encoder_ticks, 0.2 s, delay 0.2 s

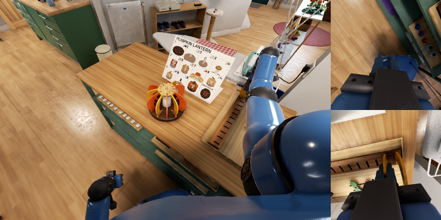R joints 46 63 35 0 -99 -79, 539 -689 964, -1 0 -100, 55 -83 0, 10. L joints -10 -31 128 0 -74 0, 322 173 768, 37 -7 -93, -18 -98 0, 22. Torso joints 643. Base. Camera 101 -22 1561, 58 -18 -80, -30 -95 0
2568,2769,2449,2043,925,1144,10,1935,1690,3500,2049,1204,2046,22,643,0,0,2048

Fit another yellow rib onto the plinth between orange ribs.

2568,2770,2457,2043,916,1144,0,1935,1690,3500,2049,1204,2046,22,643,0,0,2048
